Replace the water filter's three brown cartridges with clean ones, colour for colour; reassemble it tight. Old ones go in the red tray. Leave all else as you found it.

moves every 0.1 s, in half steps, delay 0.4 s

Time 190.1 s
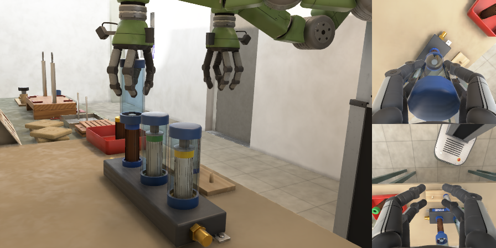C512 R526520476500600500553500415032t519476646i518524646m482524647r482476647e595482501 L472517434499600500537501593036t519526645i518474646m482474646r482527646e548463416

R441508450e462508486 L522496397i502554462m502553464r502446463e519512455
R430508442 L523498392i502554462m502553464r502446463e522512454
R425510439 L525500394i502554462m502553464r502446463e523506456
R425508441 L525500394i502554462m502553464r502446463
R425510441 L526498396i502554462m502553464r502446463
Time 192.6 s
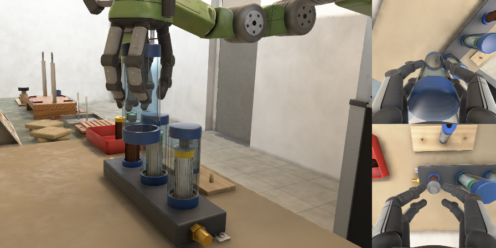C512 R472529434500600500553500415032t519476646i518524646m482524647r482476647e539480471 L486514369500600500537500593036t519526645i518474646m482474646r482527646e559466389

R500506502e500492500 Li503554462m503554464r503446463
R503518503 Li503554462m503554464r503446463
R505532505 Li503554462m503554464r503446463
R505544503 Li503554462m503554464r503446463
R500544502 Li503554462m503554464r503446463
R500536502 Li503554462m503554464r503446463
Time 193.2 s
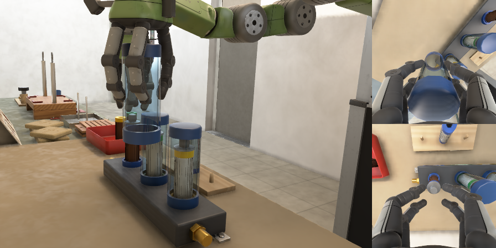C512 R472530434500600500553500415032t519476646i518524646m482524647r482476647e539480472 L486514369500600500537500593036t518526645i518474646m482474646r482527646e559466389

R502524502t500505501i500495501m500494500r500507500 Li503554462m503554464r503446463
R502510502t500510501i500490501m500488500r500512500 Li503554461m503554463r503446462
Rt500511500i500488500r500508500 Li503554461m503554463r503446462
Rt500506499i500494499m500494499r500507499 Li503554462m503554464r503446463
Rt500503498i500496498m500496498r500505498 Li503554462m503554464r503446463
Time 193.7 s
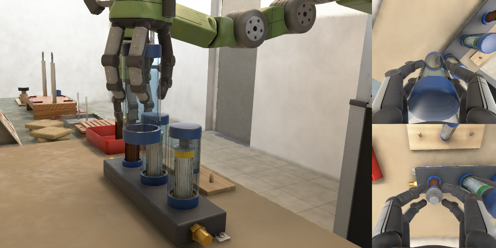C512 R472541434500600500553500415032t519476646i518524646m482524647r482476647e539485472 L486514369500600500537500593036t518526645i518474646m482474646r482527646e559466389

Rt500509496i500488494m500487494r500514494 Li503554462m503554464r503446463
Rt500514494i500480491m500479490r500521490 Li503554462m503554464r503446463
Rt500515493i500478490m500477489r500523489 Li503554462m503554464r503446463
Rr500521490 Lt499461480i503554462m503554464r503446463
Li503554462m503554464r503446463
